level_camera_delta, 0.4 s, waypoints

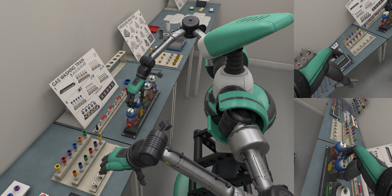R -67 778 955, 1 100 0, -69 0 -73, 55, tips 15 11 124, 24 81 125, 6 82 125, -10 40 66, -21 39 60. L -74 610 414, 1 100 0, 86 -1 -50, 96, tips 15 12 123, 21 -106 124, 4 -106 125, -13 -107 122, -28 -104 102. Base. Camera 908, -1 62 79, 100 2 0

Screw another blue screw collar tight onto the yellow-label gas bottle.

R501500501499416501500t500500500i501500500m500500500r500500500l500501500 L500500501 B500500500
